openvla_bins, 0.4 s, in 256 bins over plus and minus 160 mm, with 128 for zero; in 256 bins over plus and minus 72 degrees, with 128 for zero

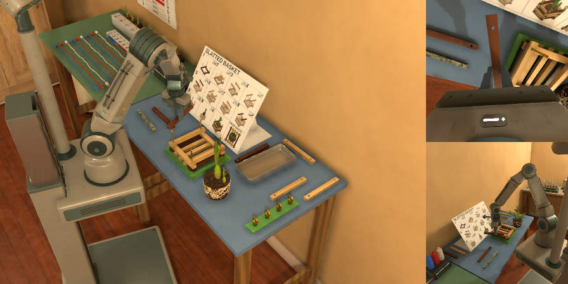R -144 -103 1902, 1 74 67, 85 34 -39, 17. Base. Camera 1298, -2 -75 -66

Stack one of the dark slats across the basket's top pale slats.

174 116 79 128 86 90 0 128 128 128
